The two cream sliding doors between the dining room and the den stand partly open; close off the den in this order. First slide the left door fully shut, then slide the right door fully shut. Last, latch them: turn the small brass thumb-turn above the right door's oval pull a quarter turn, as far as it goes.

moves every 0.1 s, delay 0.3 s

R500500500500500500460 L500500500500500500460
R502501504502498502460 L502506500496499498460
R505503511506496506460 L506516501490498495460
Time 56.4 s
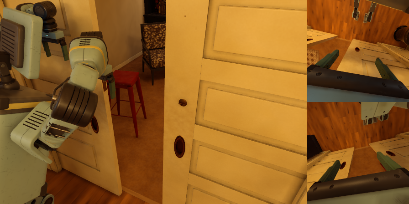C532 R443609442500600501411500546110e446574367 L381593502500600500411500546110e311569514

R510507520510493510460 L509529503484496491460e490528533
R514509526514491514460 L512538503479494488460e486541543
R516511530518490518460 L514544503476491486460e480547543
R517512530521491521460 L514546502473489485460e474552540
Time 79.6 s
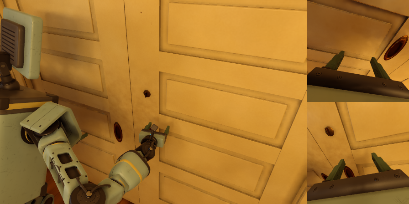C532 R505661456532509594595500468080e449641339 L380724516544529585589500454080e289702509

hold
hold
hold
hold
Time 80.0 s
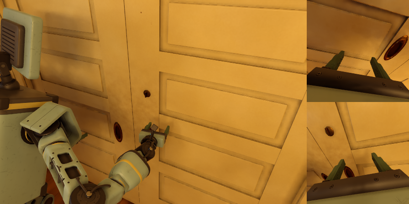C532 R505661456532509594595500468080e449641339 L380724516544529585589500454080e289702509

done
